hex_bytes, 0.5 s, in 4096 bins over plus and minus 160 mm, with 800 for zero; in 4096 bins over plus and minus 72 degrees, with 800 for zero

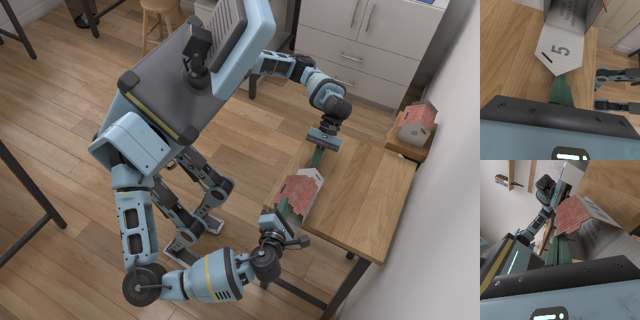R 132 892 542, 32 14 94, 50 81 -29, 1. L 252 976 736, -35 69 -63, -88 -1 48, 0. Base. Camera 1006, 0 79 61, 100 0 0

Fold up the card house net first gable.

7E2899996800800800FFF947805674800800800FEE800800800
